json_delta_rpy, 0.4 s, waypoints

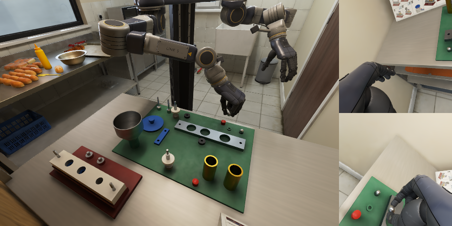R 503 -11 933, 1 0 -100, 70 71 1, 4, tips 15 33 124, 16 59 125, 7 45 63, -10 42 56, -22 42 51. L 403 250 1012, 0 0 -100, -100 0 0, 96, tips 15 12 123, 21 -106 124, 4 -106 125, -13 -107 122, -28 -104 102. Base. Camera 898 -341 1321, -76 17 -63, 26 96 -6

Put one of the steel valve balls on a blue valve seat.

{"right": {"position": {"x": 24.4, "y": -82.5, "z": 35.5}, "rotation": {"roll": -0.1, "pitch": 0.3, "yaw": -6.2}, "grip": 0.00, "thumb": {"thumb_x": 1.0, "thumb_y": 8.0, "thumb_z": -2.0}, "index": {"index_x": 0.9, "index_y": -7.9, "index_z": -2.4}, "ring": {"ring_x": 0.3, "ring_y": -0.2, "ring_z": 0.3}, "little": {"little_x": 0.4, "little_y": 0.0, "little_z": -0.2}}, "left": {"position": {"x": 0.1, "y": -0.3, "z": 0.5}, "rotation": {"roll": 0.1, "pitch": 0.0, "yaw": 0.0}}}
